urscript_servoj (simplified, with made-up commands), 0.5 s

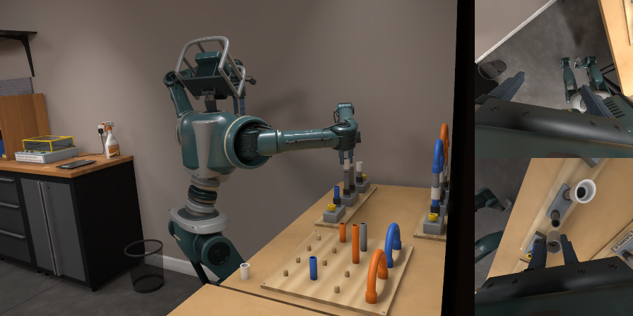R joints 88 31 -78 79 -94 101 -26, 540 -169 200, 0 -1 -100, 96 -29 0, 27. L joints 0 132 34 114 142 -96 25, 302 269 412, 0 -1 -100, -27 -96 1, 110. Torso joints 393. Base. Camera -625 -1344 585, 48 85 -21, 86 -50 -8
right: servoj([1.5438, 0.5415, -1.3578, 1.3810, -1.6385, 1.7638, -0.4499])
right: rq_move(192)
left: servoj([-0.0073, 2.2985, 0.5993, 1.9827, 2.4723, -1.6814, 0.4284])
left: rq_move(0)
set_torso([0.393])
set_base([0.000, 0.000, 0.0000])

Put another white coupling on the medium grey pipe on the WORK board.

right: servoj([1.5313, 0.4895, -1.3705, 1.3183, -1.6572, 1.7396, -0.4618])
right: rq_move(255)
